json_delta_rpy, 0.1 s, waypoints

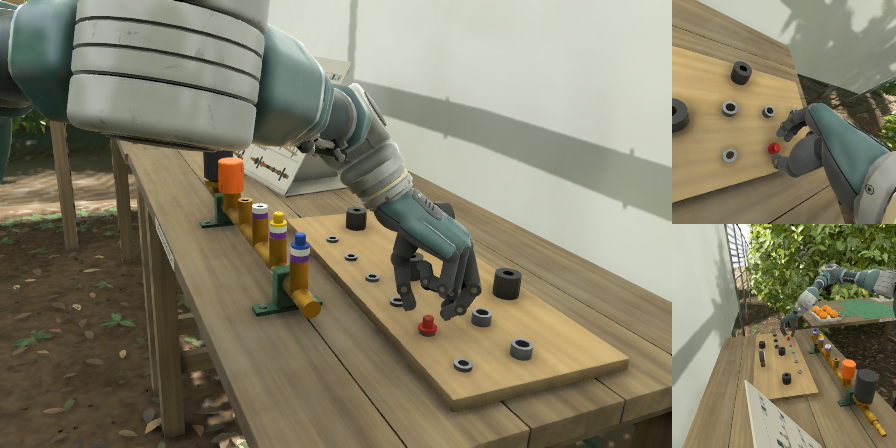R 500 -344 55, -1 0 -100, 74 -67 -1, 27, tips 15 25 124, 24 68 126, 6 68 125, -10 40 66, -21 39 59. Base. Camera 94 -815 369, 48 81 -34, 87 -49 4

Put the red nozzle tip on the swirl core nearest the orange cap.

{"arm": {"position": {"x": 0.0, "y": 0.0, "z": -6.0}, "rotation": {"roll": 0.0, "pitch": -0.1, "yaw": -0.4}, "grip": 0.19, "thumb": {"thumb_x": 0.0, "thumb_y": 6.0, "thumb_z": 0.0}, "index": {"index_x": 0.0, "index_y": -5.0, "index_z": 0.0}, "middle": {"middle_x": 0.0, "middle_y": -5.0, "middle_z": 0.0}, "ring": {"ring_x": 0.0, "ring_y": 0.1, "ring_z": -0.5}, "little": {"little_x": 0.6, "little_y": 0.9, "little_z": -0.5}}}
